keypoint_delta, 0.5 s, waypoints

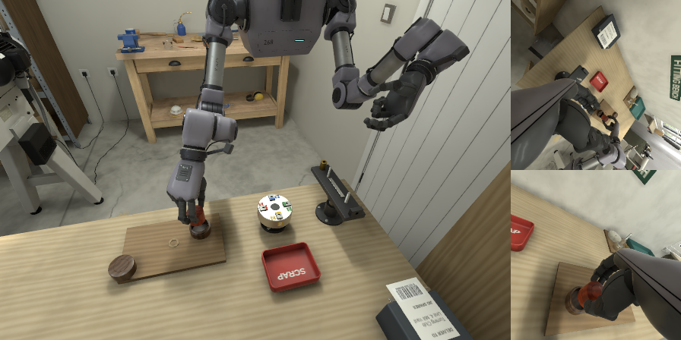R -143 504 422, 1 100 -1, -24 -1 -97, 35, tips 15 21 124, 23 71 125, 5 73 125, -12 43 55, -28 41 50. L 273 251 522, -96 0 -28, -11 -92 37, 50, tips 15 -14 124, 23 -79 125, 5 -79 126, -11 -40 66, -27 -38 59. Base. Camera 600, 1 65 76, 100 -2 0

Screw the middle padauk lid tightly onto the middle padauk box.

R508520498491499487498499517t501520495i500491498m499488496r500500500l500500500 L500500500499496502501504498t500501500i500500500m500500500r500500500l500500500 B500500500
